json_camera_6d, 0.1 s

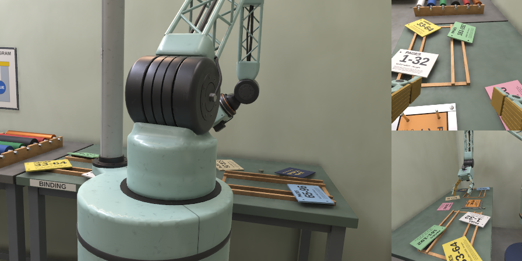R -88 47 1197, -78 55 30, 35 -3 94, 127. Base. Camera 369, 5 -98 -17
{"arm": {"position": [-0.088, 0.047, 1.197], "rotation": [-0.520, -0.837, 0.168, 0.347, -0.028, 0.937], "gripper": 0.127}, "base": [0.000, 0.000, 0.000]}

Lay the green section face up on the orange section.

{"arm": {"position": [-0.109, 0.038, 1.236], "rotation": [-0.470, -0.847, 0.248, 0.429, 0.027, 0.903], "gripper": 0.127}, "base": [0.000, 0.000, 0.000]}
